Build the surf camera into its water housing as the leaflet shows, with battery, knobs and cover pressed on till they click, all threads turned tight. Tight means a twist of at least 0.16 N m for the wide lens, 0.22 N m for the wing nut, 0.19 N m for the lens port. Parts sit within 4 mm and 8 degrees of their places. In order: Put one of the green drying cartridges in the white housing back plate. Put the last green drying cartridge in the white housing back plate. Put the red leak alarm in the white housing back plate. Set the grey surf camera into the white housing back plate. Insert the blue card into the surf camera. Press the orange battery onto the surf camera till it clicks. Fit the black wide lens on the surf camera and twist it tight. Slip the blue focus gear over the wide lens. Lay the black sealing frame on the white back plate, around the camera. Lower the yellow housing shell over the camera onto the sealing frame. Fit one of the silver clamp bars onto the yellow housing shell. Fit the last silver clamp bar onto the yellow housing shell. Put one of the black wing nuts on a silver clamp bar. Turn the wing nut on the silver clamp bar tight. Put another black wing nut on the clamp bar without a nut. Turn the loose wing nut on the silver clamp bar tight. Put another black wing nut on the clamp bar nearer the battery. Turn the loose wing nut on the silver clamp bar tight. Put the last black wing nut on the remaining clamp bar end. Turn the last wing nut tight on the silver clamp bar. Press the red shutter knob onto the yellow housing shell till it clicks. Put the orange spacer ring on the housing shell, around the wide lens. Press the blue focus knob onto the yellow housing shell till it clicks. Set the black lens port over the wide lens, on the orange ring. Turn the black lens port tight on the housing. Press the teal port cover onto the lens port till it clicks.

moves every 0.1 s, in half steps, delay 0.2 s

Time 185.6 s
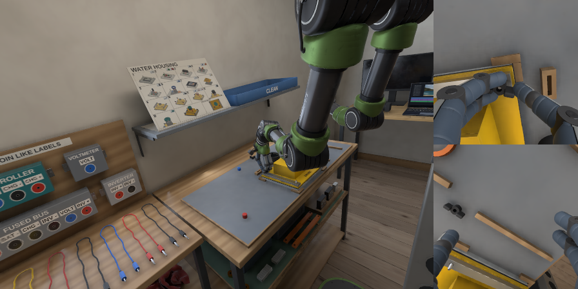C520 R617618539500600500599500485110t500436645i512563647m488563647e637567450 L541627484502600494456506589011t500517645i512492646m488484647e553564385

Lt500485494i500511495m500514495
L499498496t500490496i500504497m500509496
Lt500500499i500493500m500499499
L499494496t500507501i500485501m500493500
L500484497t500508501i500484501m500492500
L500474494503500500500t500508501i500485501m500493500
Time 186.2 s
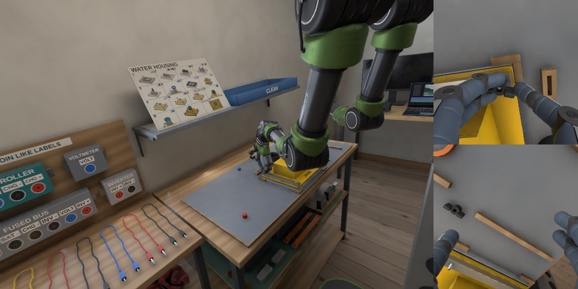C520 R617618539500600499599500485110t500436645i512563647m488563647e637567450 L541627484502600494456506589018t500519645i512487646m488481647e553564385

L500470477510500504500t500504500i500494500m500494500
L500472458518500507500t500501500i500499500m500497500
L498484445521500510500t500499500m500499500
L497498446523500508500m500501500
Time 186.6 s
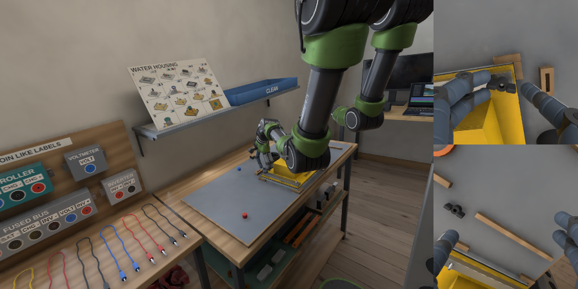C520 R617618539500600499599500485110t500436645i512563647m488563647e637567450 L541623481500600498456502590035t500526646i512474647m488474647e554566380

L496514462516500507500i500501500m500502500
L497524480
L500520506
L500512523
